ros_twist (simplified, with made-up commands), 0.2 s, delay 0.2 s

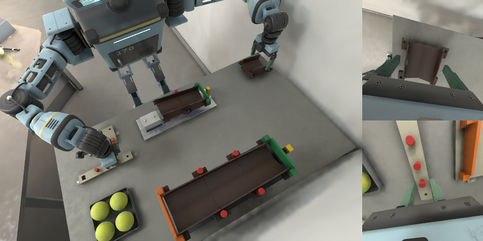R 569 -288 44, 0 0 -100, -100 0 0, 36. L 431 551 73, 0 1 -100, 100 0 0, 110. Base. Camera 906 -89 794, -44 15 -89, 45 89 -7

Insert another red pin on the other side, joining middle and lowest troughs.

right_twist: {linear: {x: 0.000, y: 0.000, z: 0.000}, angular: {x: 0.00, y: 0.00, z: 0.00}}
right_gripper: {position: 0.036}
left_twist: {linear: {x: 0.002, y: 0.000, z: -0.020}, angular: {x: 0.00, y: 0.00, z: 0.00}}
left_gripper: {position: 0.110}
cmd_vel: {linear: {x: 0.000, y: 0.000}, angular: {z: 0.00}}
